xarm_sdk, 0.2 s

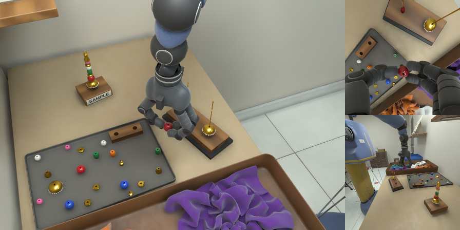R 744 -227 139, 2 1 -100, -84 54 -1, 15, tips 0 -20 158, 15 17 160, -15 17 160. Base. Camera 807 324 820, -9 -66 -75, -99 13 1
arm.set_servo_cartesian([743.8, -227.3, 138.9, -179.3, 0.8, -122.6])
arm.set_gripper_position(84)
arm.move_thumb(0.0, -20.3, 158.2)
arm.move_index(15.2, 17.3, 159.9)
arm.move_middle(-15.2, 17.5, 160.2)
base.move(0.0, 0.0, 0.0)

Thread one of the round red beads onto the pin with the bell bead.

arm.set_servo_cartesian([695.9, -244.6, 159.5, -179.7, 0.4, -121.6])
arm.set_gripper_position(65)
arm.move_thumb(0.0, -18.9, 157.3)
arm.move_index(15.2, 16.3, 159.8)
arm.move_middle(-15.2, 16.4, 159.8)
